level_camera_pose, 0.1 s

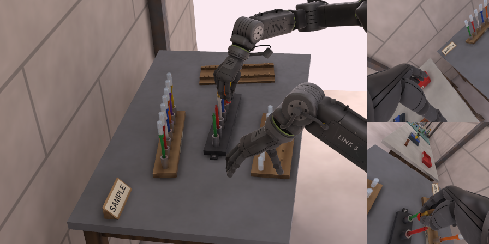R 47 952 1526, -12 99 -2, -62 -9 -78, 3, tips 12 30 104, 20 46 106, 5 45 104, -8 35 48, -18 35 43. L 80 812 1006, 0 100 0, 97 0 -22, 81, tips 13 10 103, 18 -89 104, 3 -90 105, -11 -90 102, -24 -88 86. Base. Camera 1929, -5 56 83, 100 9 0
R512738632488599498438491422003t500500500i500500500m500500500r500500500l500500500 L520703502500600500597500478081t500500500i500500500m500500500r500500500l500500500 B500500500

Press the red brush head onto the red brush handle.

R502739636485599498438489423000t501510497i498493497m499498499 L520703501
